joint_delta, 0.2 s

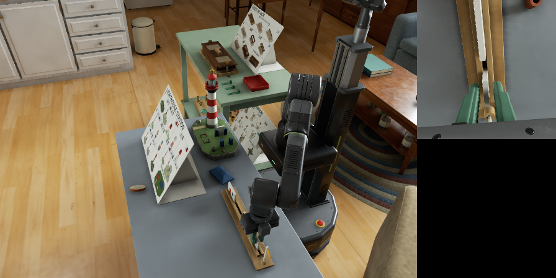R joints -56 53 55 0 72 147, 472 500 795, 0 0 -100, -100 1 0, 18. Torso joints 299. Base. Camera 814 1058 1739, -24 -74 -63, -95 31 -1

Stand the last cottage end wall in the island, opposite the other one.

R500499503500496500500 B500500500
